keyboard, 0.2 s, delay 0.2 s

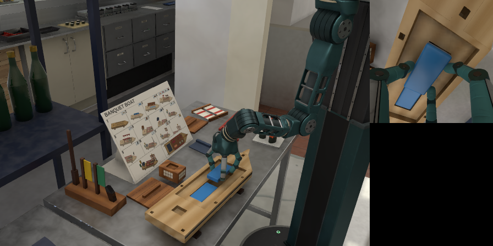R 157 743 1046, 1 100 0, 79 0 -61, 59, tips 0 -44 153, 31 18 152, -30 18 152. Base. Camera 831, 1 46 89, 100 -2 0

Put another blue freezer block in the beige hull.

> d2 f3 s2 i2 l1 x15
